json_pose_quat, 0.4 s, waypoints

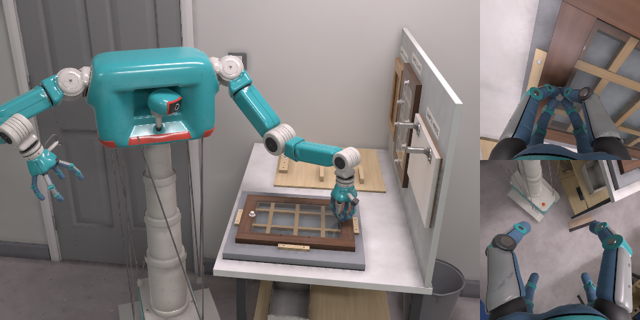R 392 -332 1068, -6 42 -91, 100 -3 -8, 112, tips 0 -63 123, 63 0 123, 0 62 123, -63 0 123. L 477 547 864, -2 2 -100, 65 -76 -3, 8, tips 0 10 123, 11 0 123, 0 -11 123, -11 0 123. Base. Camera 1846 -202 1769, -88 25 -41, 28 96 -1
{"right": {"position": [0.392, -0.332, 1.068], "rotation": [0.176, -0.705, -0.676, -0.126], "gripper": 0.112, "thumb": [0.000, -0.063, 0.123], "index": [0.063, 0.000, 0.123], "middle": [0.000, 0.062, 0.123], "ring": [-0.063, 0.000, 0.123]}, "left": {"position": [0.477, 0.547, 0.864], "rotation": [0.012, -0.937, -0.349, 0.006], "gripper": 0.008, "thumb": [0.000, 0.010, 0.123], "index": [0.011, 0.000, 0.123], "middle": [0.000, -0.011, 0.123], "ring": [-0.011, 0.000, 0.123]}, "base": [0.000, 0.000, 0.000]}

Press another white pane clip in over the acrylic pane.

{"right": {"index": [0.062, 0.000, 0.123], "middle": [0.000, 0.063, 0.123]}, "left": {"position": [0.476, 0.548, 0.853], "gripper": 0.000, "thumb": [0.000, -0.004, 0.115], "index": [-0.007, 0.001, 0.112], "middle": [-0.001, 0.008, 0.111], "ring": [0.008, 0.001, 0.111]}}
